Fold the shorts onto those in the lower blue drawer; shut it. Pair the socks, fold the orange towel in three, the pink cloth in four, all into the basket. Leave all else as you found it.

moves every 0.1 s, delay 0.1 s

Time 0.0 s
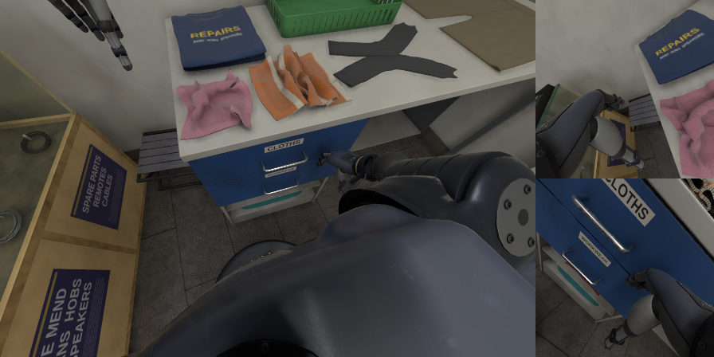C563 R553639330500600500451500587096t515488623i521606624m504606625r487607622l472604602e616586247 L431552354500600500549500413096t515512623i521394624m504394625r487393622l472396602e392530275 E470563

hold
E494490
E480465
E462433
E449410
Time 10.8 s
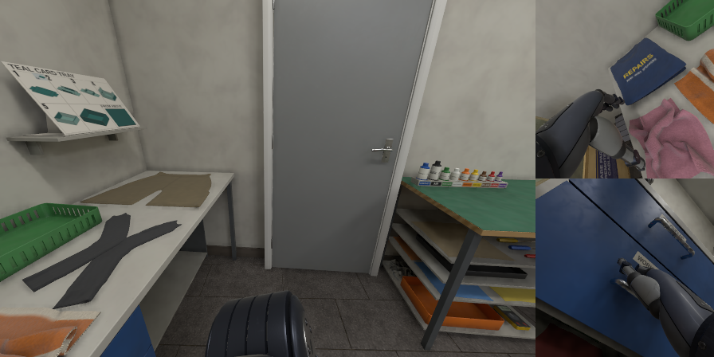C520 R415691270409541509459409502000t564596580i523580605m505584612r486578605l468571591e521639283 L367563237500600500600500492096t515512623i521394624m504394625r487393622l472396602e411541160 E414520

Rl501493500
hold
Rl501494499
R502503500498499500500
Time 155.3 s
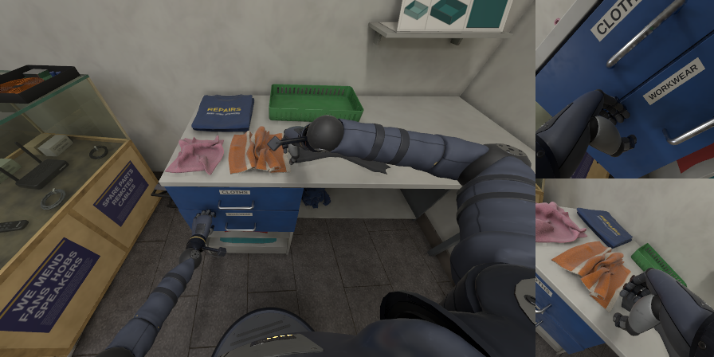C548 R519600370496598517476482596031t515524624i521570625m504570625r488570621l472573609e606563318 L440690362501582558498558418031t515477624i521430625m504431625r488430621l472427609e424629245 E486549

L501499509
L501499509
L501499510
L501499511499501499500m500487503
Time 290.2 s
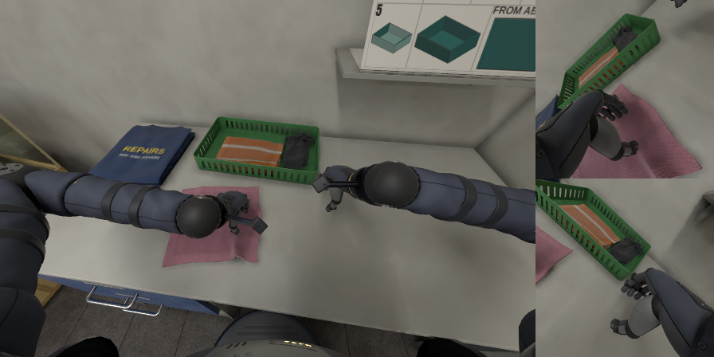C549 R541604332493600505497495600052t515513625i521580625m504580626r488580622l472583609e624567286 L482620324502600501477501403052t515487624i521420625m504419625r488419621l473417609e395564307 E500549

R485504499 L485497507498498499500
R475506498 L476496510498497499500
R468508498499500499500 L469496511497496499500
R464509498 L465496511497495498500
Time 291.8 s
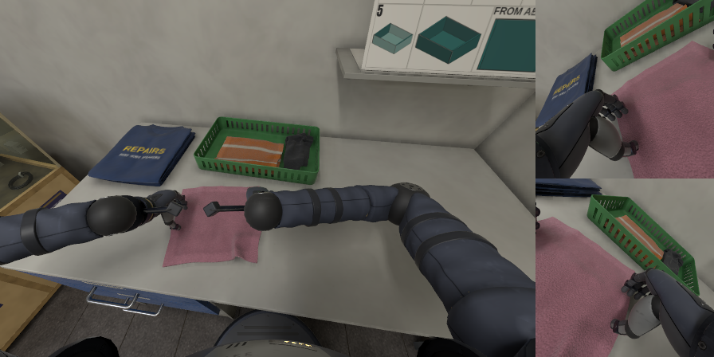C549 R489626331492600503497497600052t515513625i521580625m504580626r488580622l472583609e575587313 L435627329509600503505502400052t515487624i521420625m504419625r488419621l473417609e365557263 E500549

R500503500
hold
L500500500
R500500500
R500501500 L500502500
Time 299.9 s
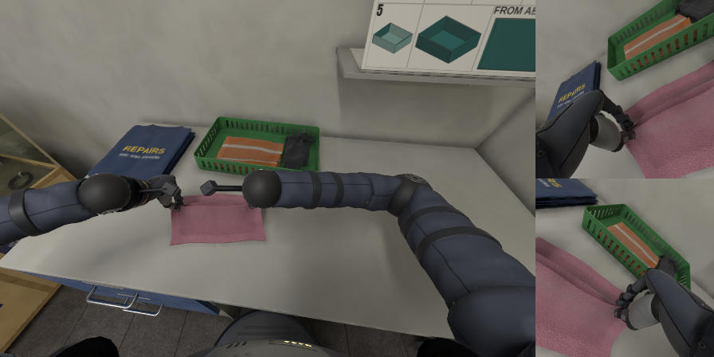C549 R490612338492600501497498600002t516532625i522549625m508549625r488547622l472549609e575580316 L436613337509600501503501400003t516469625i521451625m508450625r488453622l472451609e365554266 E500549

R503478516 L503478516
R503479517 L503479518500501501500
R503481518500501500500 L503481519
R503484520 L503484521501500500500
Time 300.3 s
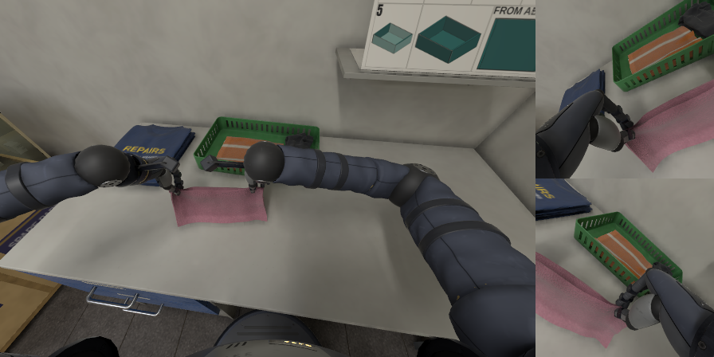C549 R491603346491600501498499600002t516532625i522549625m508549625r488547622l472549609e575574318 L438603344508600501502501400003t516469625i521451625m508450625r488453622l472451609e367553272 E500549

R503485522501500500500 L503485522e506494516
R504487523502500500500 L503487523501501500500e506494516
R504488523 L504488524502501500500e508496515
R504491522502501501500 L504491523503500500500e507497514
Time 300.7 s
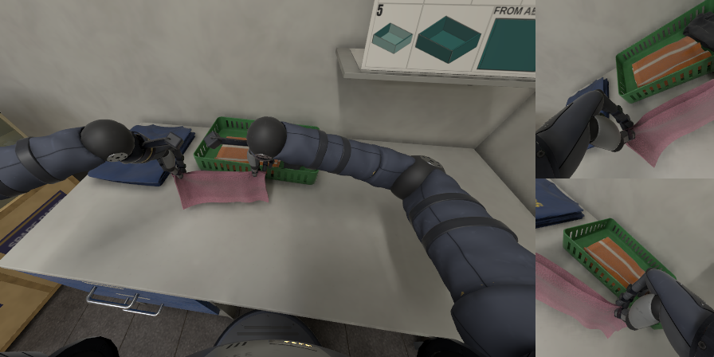C549 R493597356492600503498497600002t516532625i522549625m508549625r488547622l472549609e576570319 L439598355508600503502503400003t516469625i521451625m508450625r488453622l472451609e371551279 E500549

R503492520503501501500 L503493521503500500500
R503495516503500500500 L502495517502500500500
R502497512 L502497512502500500500
R501499506501500500500 L501498506
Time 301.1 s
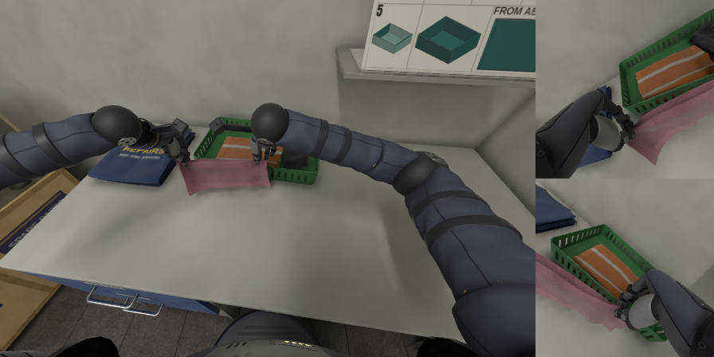C549 R494595364491599506498494600002t516532625i522549625m508549625r488547622l472549609e576569319 L440595363508599507502506400003t516468625i521451625m508450625r488453622l472451609e373550284 E500549

hold
hold
R500500500
hold
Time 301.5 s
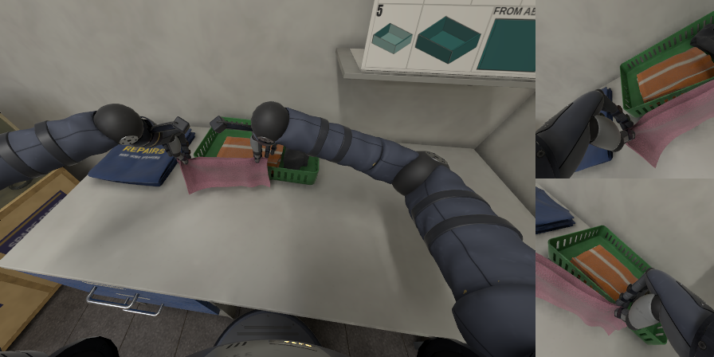C549 R494595364491599507498493600002t516532625i522549625m508549625r488547622l472549609e576569319 L440595363509599507502507400003t516468625i521451625m508450625r488453622l472451609e373550284 E500549

hold
hold
L500500500
hold
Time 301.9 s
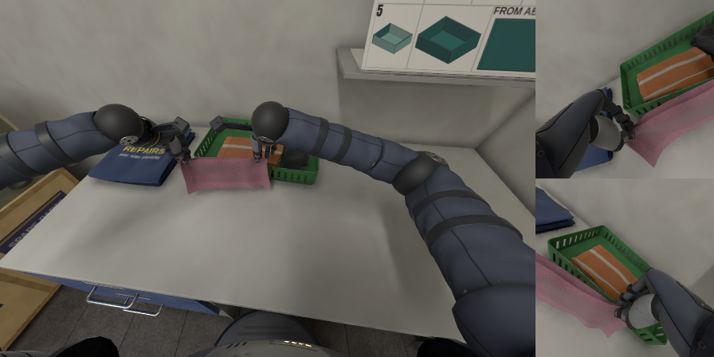C549 R494595364491599507498493600002t516532625i522549625m508549625r488547622l472549609e576569319 L440595363509599507502507400003t516468625i521451625m508450625r488453622l472451609e373550284 E500549

hold
hold
hold
hold
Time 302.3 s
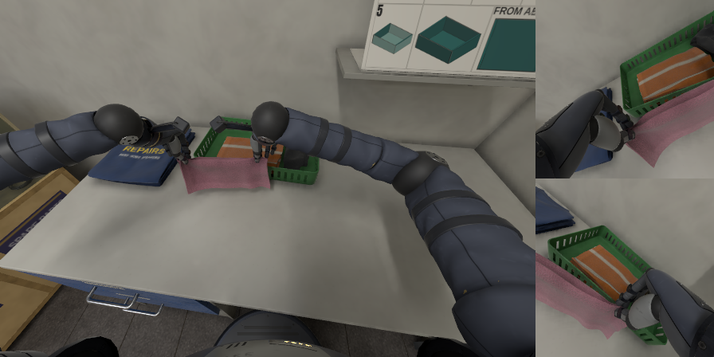C549 R494595364491599507498493600002t516532625i522549625m508549625r488547622l472549609e576569319 L440595363509599507502507400003t516468625i521451625m508450625r488453622l472451609e373550284 E500549

hold
hold
hold
hold
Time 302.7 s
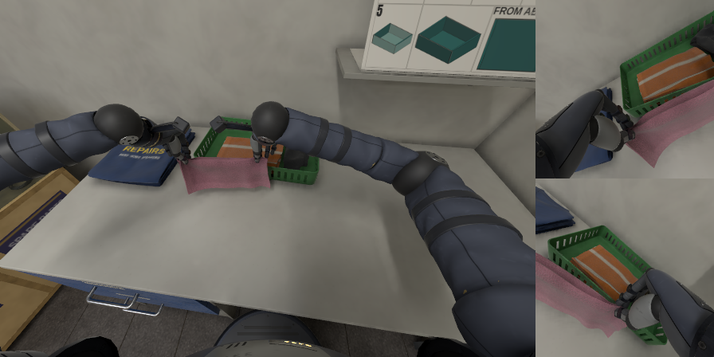C549 R494595364491599507498493600002t516532625i522549625m508549625r488547622l472549609e576569319 L440595363509599507502507400003t516468625i521451625m508450625r488453622l472451609e373550284 E500549

hold
hold
hold
hold
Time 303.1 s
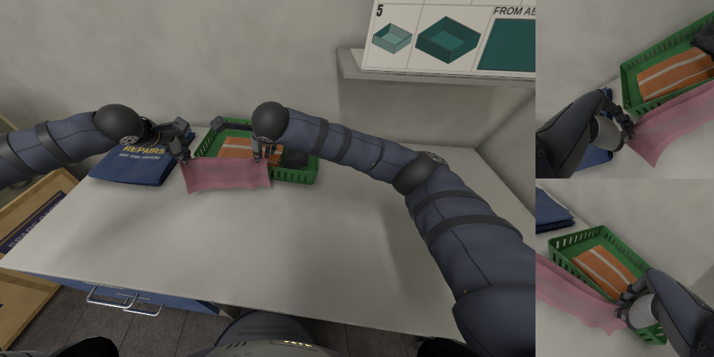C549 R494595364491599507498493600002t516532625i522549625m508549625r488547622l472549609e576569319 L440595363509599507502507400003t516468625i521451625m508450625r488453622l472451609e373550284 E500549

hold
hold
hold
hold
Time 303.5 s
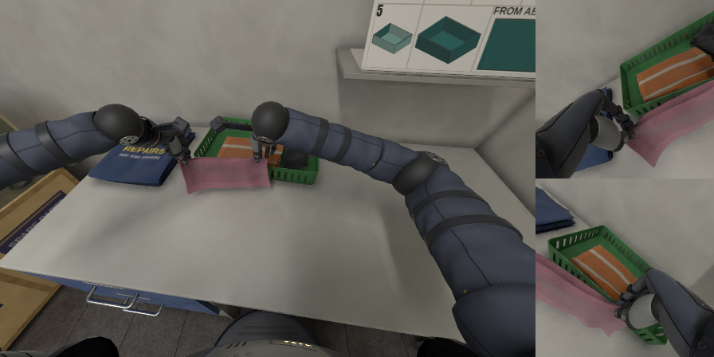C549 R494595364491599507498493600002t516532625i522549625m508549625r488547622l472549609e576569319 L440595363509599507502507400003t516468625i521451625m508450625r488453622l472451609e373550284 E500549

hold
hold
hold
hold
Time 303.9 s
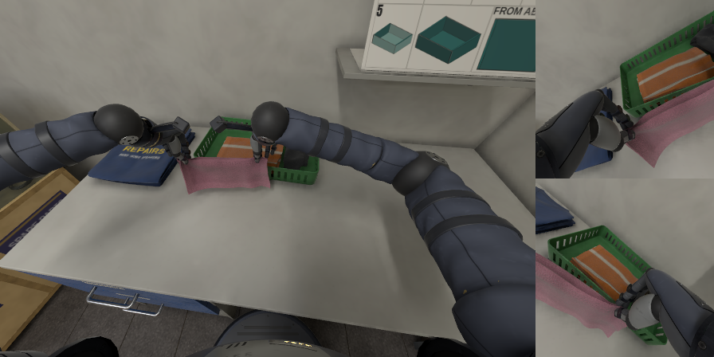C549 R494595364491599507498493600002t516532625i522549625m508549625r488547622l472549609e576569319 L440595363509599507502507400003t516468625i521451625m508450625r488453622l472451609e373550284 E500549

hold
hold
hold
hold
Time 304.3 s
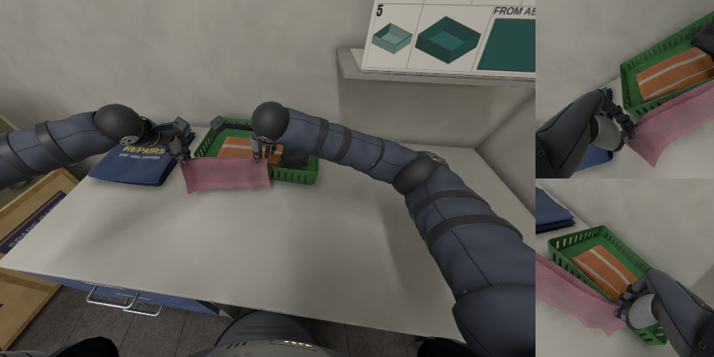C549 R494595364491599507498493600002t516532625i522549625m508549625r488547622l472549609e576569319 L440595363509599507502507400003t516468625i521451625m508450625r488453622l472451609e373550284 E500549

hold
R500501499502501500500 L500501500502501500500
R500502498505502500500 L501502501505502500500
R500503497508502500500 L501502502507502500500
R500503497509502500500 L501503503509503500500
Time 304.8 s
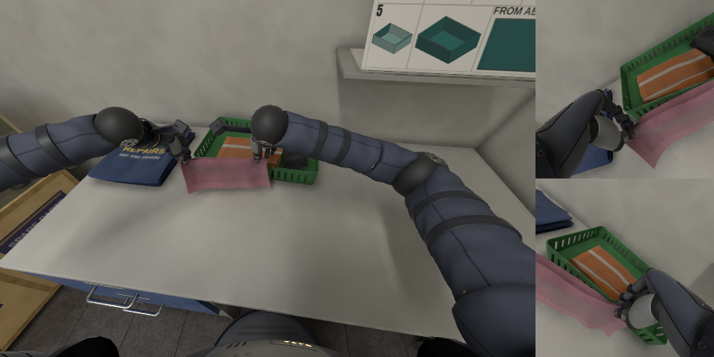C549 R494595364491599512500488599002t516532625i522549625m508549625r488547622l472549609e576570319 L441596364509599512500512401003t516468625i521451625m508450625r488453622l472451609e372551283 E500549

R500504497510503499500e500501500 L500504503511503500500
R500504498511504499500 L501505503512503499500
R500504497512504500500 L501504503512504499500
R500505497512503500500 L501504503512504499500
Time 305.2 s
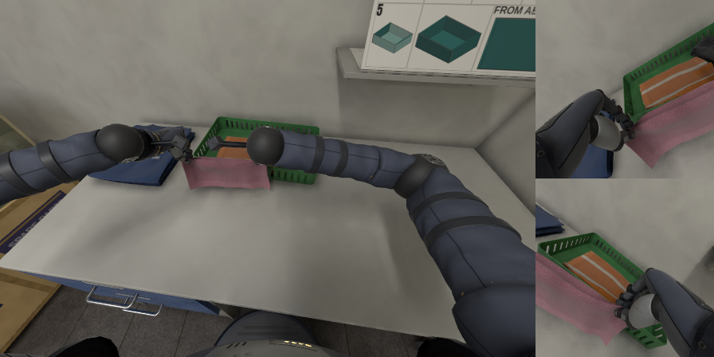C549 R494597363494595531506470595002t516533624i522550626m508550625r488547622l472549609e576571318 L441597366511595529495530405003t516468625i521450625m509449626r488453622l472451609e370554279 E500549

R500505497511503499500 L501504503511503500500
R500505497510503499500 L501504503510503500500
R500504498508502500500 L501503503508503499500
R500502499506502500500 L500502502506502499500
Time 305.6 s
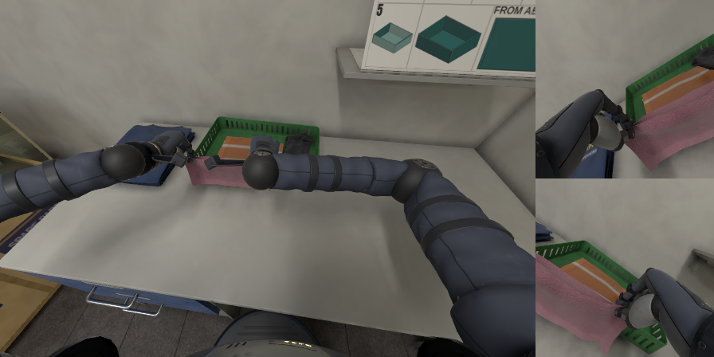C549 R494599363496590544509457590001t516534624i522550626m508550626r488547622l472549609e575574318 L442599368513590542491543410003t516467625i521450626m509449626r488453622l472451609e369558276 E500549

R500501499503501500500 L500501501
L500500500501500500500
hold
hold
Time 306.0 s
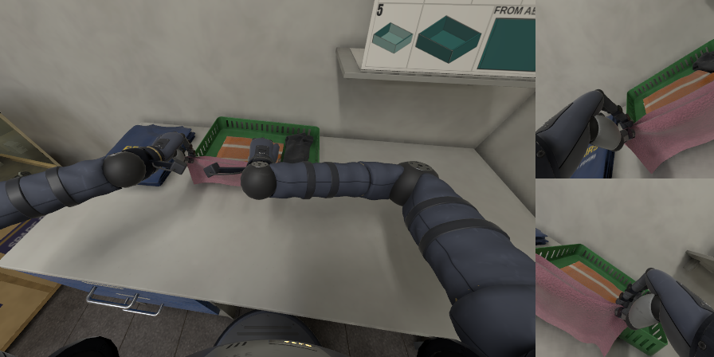C549 R494599362496588547510453588001t516534624i522550626m508550626r488547622l472549609e575575318 L442599369514588545490547412003t517467625i521449626m509449626r488453622l472451609e369558275 E500549

hold
hold
hold
hold
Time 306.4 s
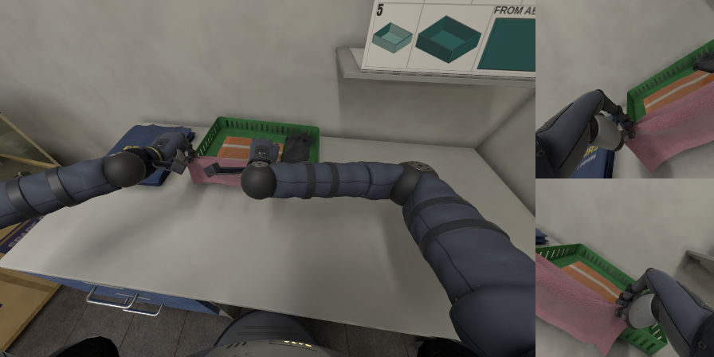C549 R494599363496588547510453588001t516534624i522550626m508550626r488547622l472549609e575575318 L442599369514588545490547412003t517467625i521449626m509449626r488453622l472451609e369558275 E500549

hold
hold
hold
hold
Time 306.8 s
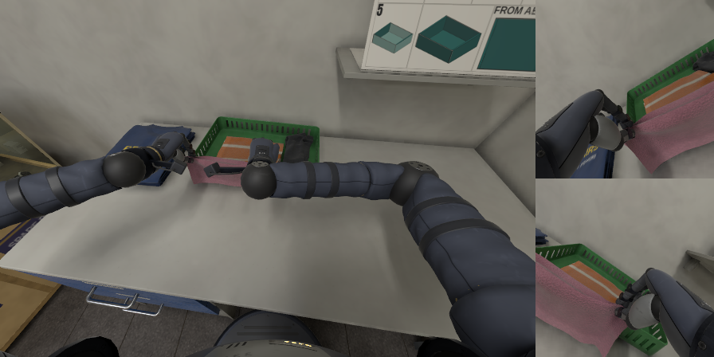C549 R494599363496588547510453588001t516534624i522550626m508550626r488547622l472549609e575575318 L441599369514588545490547412003t517467625i521449626m509449626r488453622l472451609e369558275 E500549

hold
hold
hold
hold
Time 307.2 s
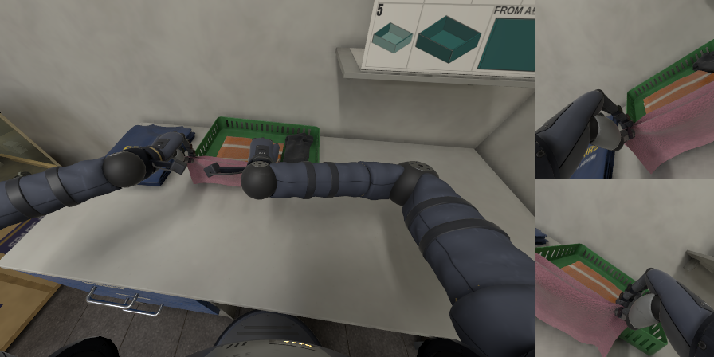C549 R494599363496588547510453588001t516534624i522550626m508550626r488547622l472549609e575575318 L441599369514588545490547412003t517467625i521449626m509449626r488453622l472451609e369558275 E500549

R500503498 L500503497
R500507496 L500507494
R499509492 L499509491
R498510489e498504499 L499510489
R498510485499500500500e497504499 L498510486
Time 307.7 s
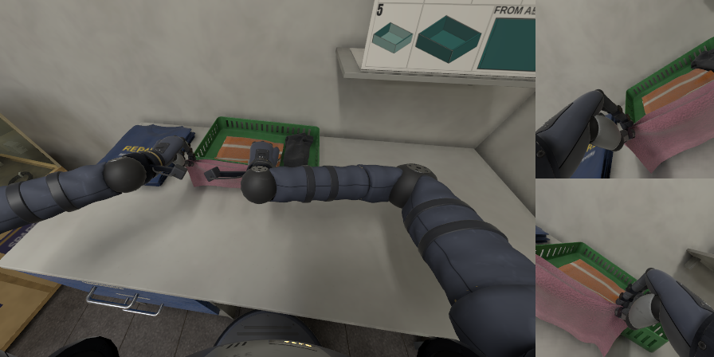C549 R494603359496588547510453588001t516534624i522550626m508550626r488547622l472549609e574577317 L441603365514588545490547412003t517467625i521449626m509449626r488453622l472451609e368559273 E500549

R498508483498500500500e496505499 L498509483498500501500
R498507482497501500500 L498507483496500501500
R498506482496501500500 L498506483496501500500
R497507483495500501500 L497508483496501500500
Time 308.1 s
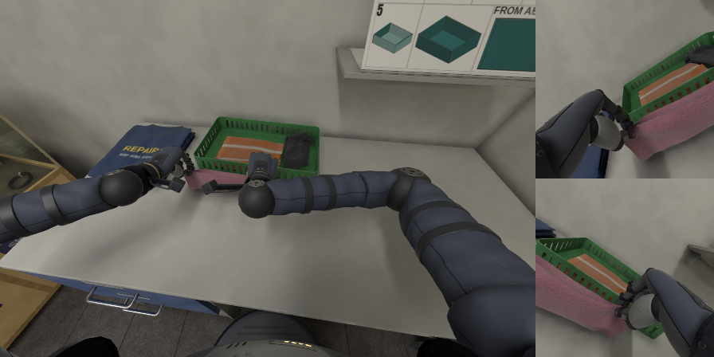C549 R493606351497590543511457590002t516534624i522550626m508550626r488547622l472549609e572579317 L440606357514590541490543410003t517467625i521449626m509449626r488453622l472451609e366559268 E500549

R497509483495500501500 L498509484495500501500
R498511484495501500500 L498510485494500501500
R499512486495501500500 L498512486494501501500
R498512486494500501500e498505498 L498513487494501500500
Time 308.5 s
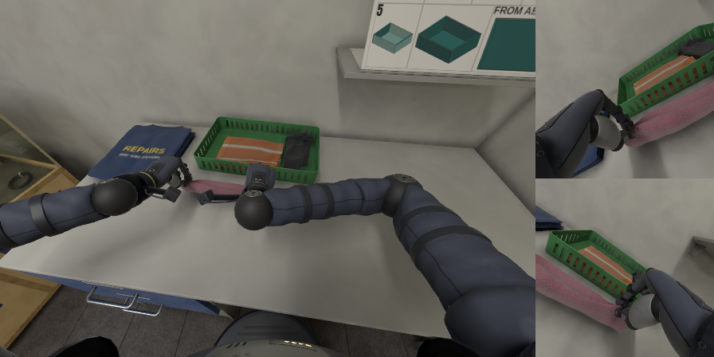C549 R492610345496593537512463592002t516534624i522550626m508550626r488547622l472549609e570584315 L439610351513593535489536407003t517467625i521450626m509449626r488453622l472451609e365558265 E500549

R498513486494500501500e498506497 L499513487494500500500
R498513486494500501500 L499513487494500501500i497523488
R498513486494500501500 L498513487494500501500
R498513487494500500500 L498513487494500501500
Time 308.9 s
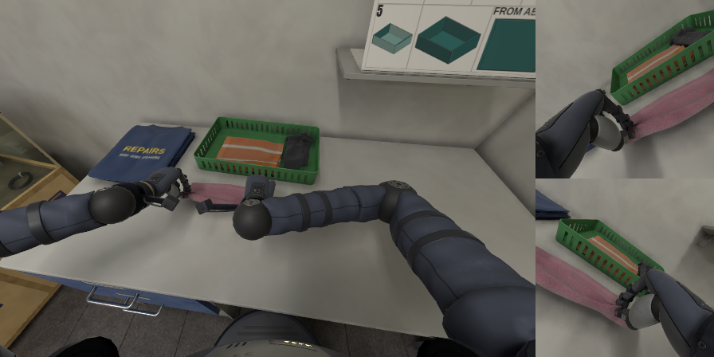C549 R491617339495596529512472595002t516533624i522550626m508550626r488547622l472549609e570588314 L438617345512596526488528405003t517468625i521450626m509449626r488453622l472451609e365558263 E500549

R498513486494500500500 L498513486495501501500
R498512486495500501500 L498512486495501501500
R498511485495500501500 L498512485495500500500
R499511485495500500500 L499511486495500500500
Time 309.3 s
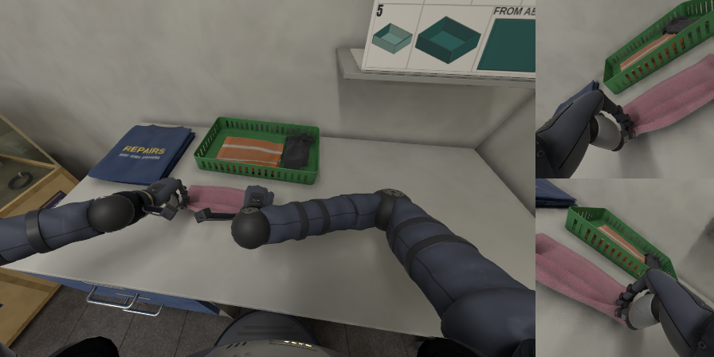C549 R490623331494598520512481597002t516533624i522550625m508550626r488547622l472549609e568592311 L437623338511598518487519403003t517468625i522450626m509449626r488453622l472451609e364558261 E500549

R499510487496500500500e498505498 L499509487496500501500
R499508490497500500500 L498508489497500501500
R499505493498500500500 L499506493498500500500
R499503496 L500503496
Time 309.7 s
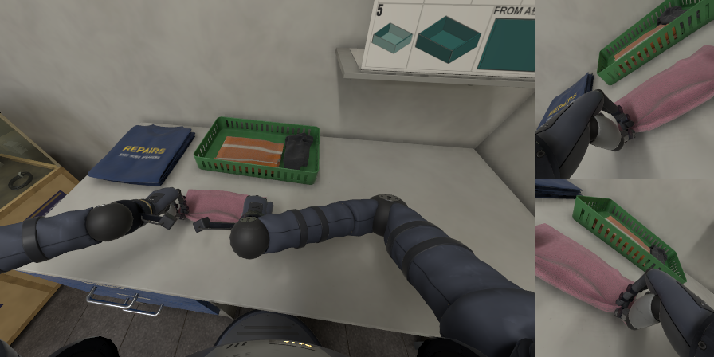C549 R489626326494599516513485598002t516533624i522550625m508550625r488547622l472549609e567594311 L436627333510599513487514402003t517468625i522450625m509449625r488453622l472451609e364558259 E500549

R500502499499500500500
L500500500
hold
hold
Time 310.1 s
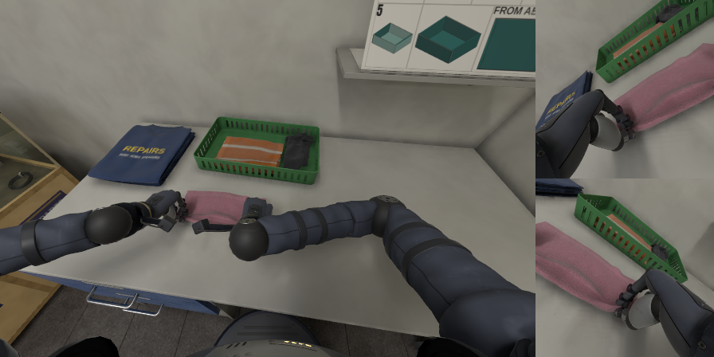C549 R489626326494599515513486598002t516533624i522550625m508550625r488547622l472549609e567594310 L436627333510599513487514402003t517468625i522450625m509449625r488453622l472451609e364558259 E500549

R500502498499500500500 L500500499499500500500
R500502496 L500500498
R500502495498500501500 L499500496498500501500
R500503493497501501500 L499500495498501501500
R499503492 L500500494498501500500
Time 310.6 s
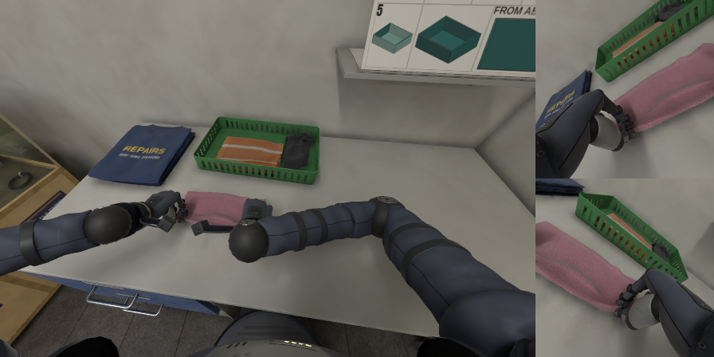C549 R489626324493599513513488598002t516533624i522550625m508550625r488547622l472549609e567595310 L436627331510599511487512402003t517468625i522450625m508449625r488453622l472451609e364558258 E500549

R499503492497500500500 L499501494497500500500
R499503492497500500500 L498501494497500500500
R499503493497501500500 L499501495497501500500
R500503494 L500501496
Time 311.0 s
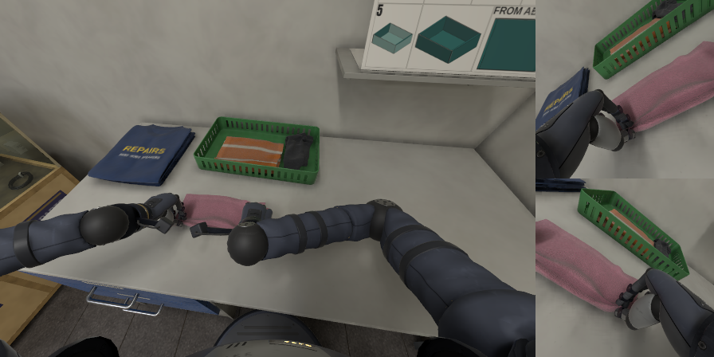C549 R488627321493599509514492599002t516533625i522549625m508549625r488547622l472549609e565597309 L436627328510599506486508401003t517468625i522450625m508450625r488453622l472451609e363557257 E500549

R500503496498500501500 L500501497499500501500
R500503497
hold
R500503499 L500500500
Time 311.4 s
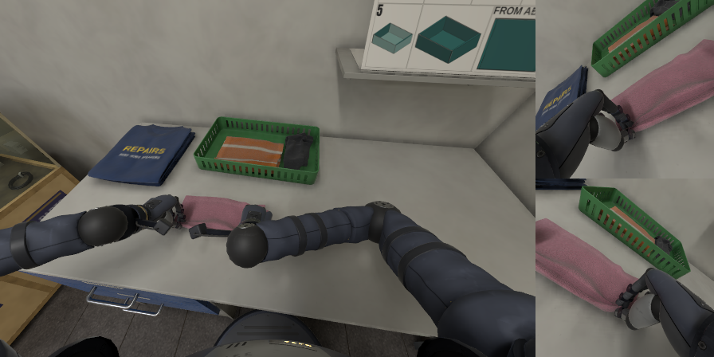C549 R488627320492599508514493599002t516533625i522549625m508549625r488547622l472549609e565597309 L436627327509599506486507401003t517468625i522450625m508450625r488453622l472451609e363557257 E500549

hold
R500500500
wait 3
R500500500
hold
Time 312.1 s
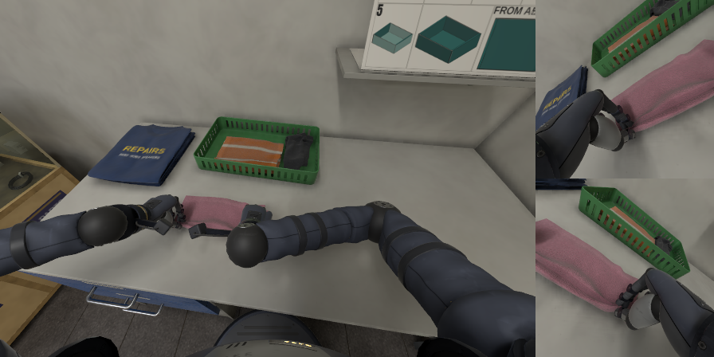C549 R488627320492599508514493599002t516533625i522549625m508549625r488547622l472549609e565597309 L436627327509599506486507401003t517468625i522450625m508450625r488453622l472451609e363557257 E500549

hold
hold
Rt504540480i497479489 Lt504458480i497521490
Rt504535484i497482491m497493495r499504501l499504501 Lt503464484i497517492m496509496r499496501l499497501
Rt501515495i500501499m496508500r499514502l497513502 Lt500484494i500497500m496494499r499485502l497487502
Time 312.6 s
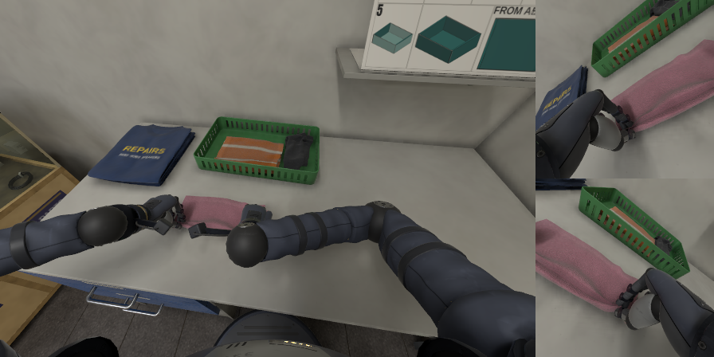C549 R488626320492599508514493599002t515533625i521550625m508550625r488548622l472549610e565597309 L436627327509599506486507401003t516468625i522451625m507449626r487452622l472451610e363557257 E500549

Rt500490500i500522501m497523501r499525502l499523501 Lt499509499i500478501m497479501r499475501l499475501
Rt499481501i500524501r500524500l501523499 Lt499518500i500475500m500475501r500476499l501475499
Rt500478500i498520498m499516499r501513498 Lt499522500i498477498m500481499r501485499
Rt500488499i499511498m499510499r501508498l502509499 Lt499511500i499489499m500491499r501492499l502492498
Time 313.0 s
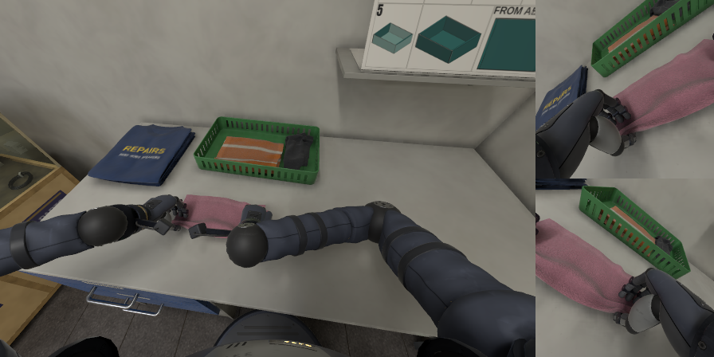C549 R488627319492599507514494599044t515516625i521575625m504574625r487574622l471576610e565597309 L436627327509599506486507401046t515484624i521423625m504423625r487424622l472422610e363557257 E500549

Rt500498499i500505499m500505499l501505499 Lt500502500i499497500
Rt500501500m500502500
Ri500500501 Lt500499500l500499500
hold
Lm500501500
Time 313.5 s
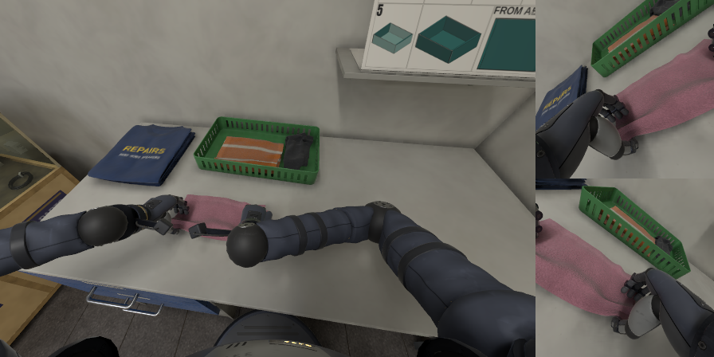C549 R488627320492599508514494599047t515515624i521578626m504577625r488578622l472580609e565597309 L436627327509599506486507401047t515484624i521422626m504422625r487422622l473420609e363557257 E500549

hold
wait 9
R500502499498500500500 L500500500498500500500
R500504498496500500500 L500499499495500500500
R500503497493501501500 L500498497492501501500
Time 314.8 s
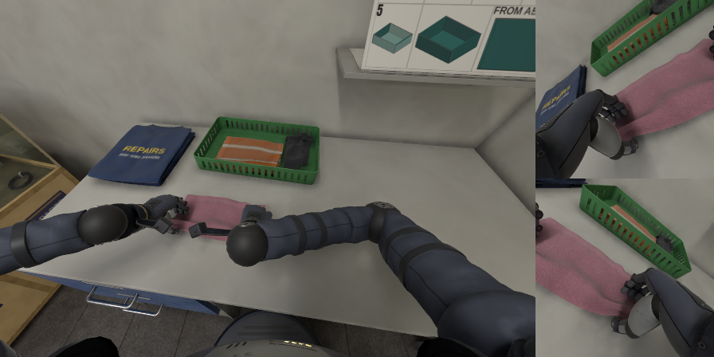C549 R488627319492600505514497599047t515515624i521578626m504577625r488578622l472580609e566598308 L436627327509600502486503401047t515484624i521422626m504423625r487422622l473420609e363557257 E500549

R500500496491501501500e501497502 L499498496491501501500
R499499494490501501500e501490507 L499498494490501501500
R499499492489501501500e501489507 L499498492488501502500
R499499490489501501500e501490506 L499498490488501502500
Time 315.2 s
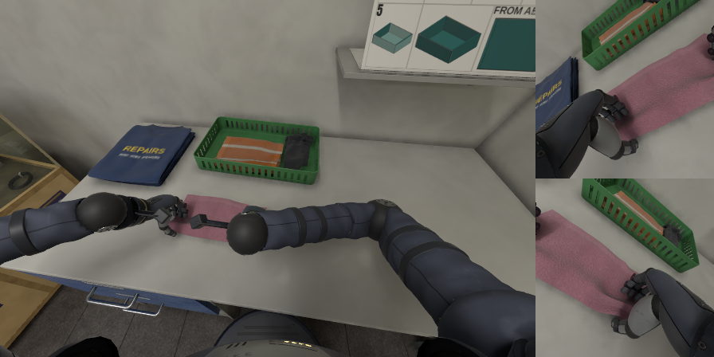C549 R488627316490599490516512598047t515515624i521578626m504578625r488578622l472580609e566595310 L435626324507599486484487402047t515484624i521422626m504423625r487422622l473420609e364557260 E500549

R499499489489501502500e502490506 L499498489490501501500
R499499489491501502500e502492505 L498499489491501501500
R499499489492501501500e500496503 L498499489492501502500
R498500488493501501500m500500501e499497502 L499499489494501501500
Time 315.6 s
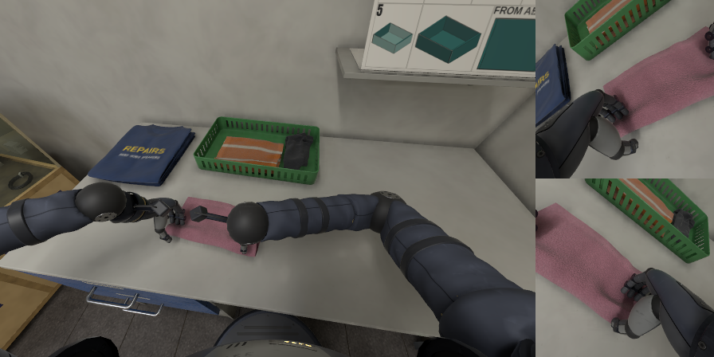C549 R487626311487596476517526595047t515515624i521578626m504578625r488578622l472580609e566591312 L434626318504596472483473405047t515484624i521422626m504423625r487422622l473420609e364556261 E500549

R498500488495501501500i500499499e498497502 L499499488495501501500
R498500488496500501500e498497502 L498499488496501501500
R499500488496500501500r500501500e498497501 L499500488497501501500
R499501488497501500500m500501500e498497502 L499500489497501501500
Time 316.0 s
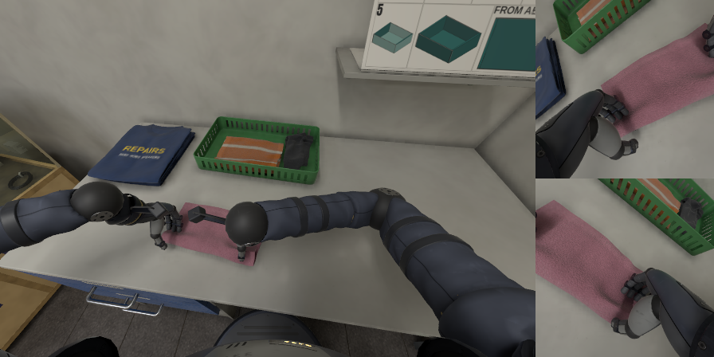C549 R486626305485594470518533593047t515515624i521577625m504577626r488578622l472580609e566590313 L433625312502594466482467407047t515484624i521422626m504423625r487422622l473420609e364556259 E500549

R499501489497501500500e497496502 L499500490
R499501491e498495503 L499500492498500500500
R499501494e499495503 L499500494
R499501497i500500501e500497502
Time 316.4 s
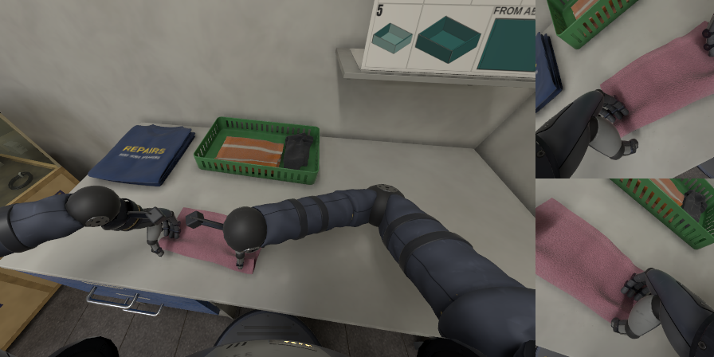C549 R486626302485594468518534592047t515515624i521577625m504578625r488578622l472580609e564588314 L433625309502593463482464408047t515484624i521422626m504423625r487422622l473420609e363555257 E500549

R500501498499500500500e501499501 L500500499
R500501499i500500501
hold
R500500500 L500498501500501500500t500504500i500496500m500495500r500496500l500496500
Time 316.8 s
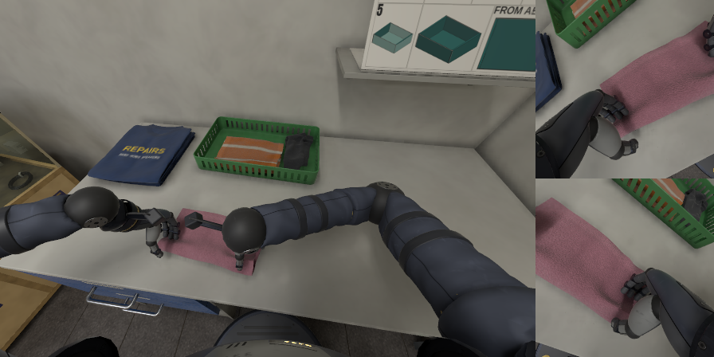C549 R485626301485593467519535592047t515515624i521578626m504578625r488578622l472580609e564587315 L433625309502593463482464408047t515484624i521422626m504422625r487422622l473419609e363555257 E500549

R501493502e502490505 L501492503500502500500t500505500i500495500m500493500r500495500l500495500
R502486505501499501500e503476510 L501486505501503500500l500497500
R506479510503498500500i500500499e507464513 L502481508502506500500m500498500l500499500
R511475512504497500500e512456513 L503479510502509500500
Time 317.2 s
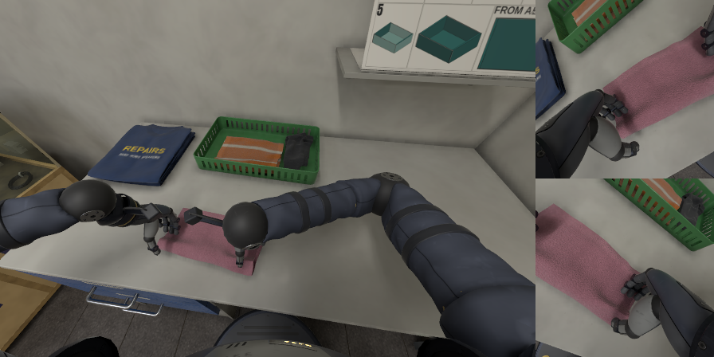C549 R487620303485594469517533593047t515515624i521577626m504578625r488579622l472580609e566578318 L433620311500594465477466409057t515489624i521418626m504416625r487417622l472415609e363554258 E500549

R517478513505497500500e519454510 L504483511504512499500m500501500
R523484513505497499500e524457505 L504489510505514499500
R527488511505498498500e527470500 L504492508505514499500
R529490510506498499500 L504494506505514499500
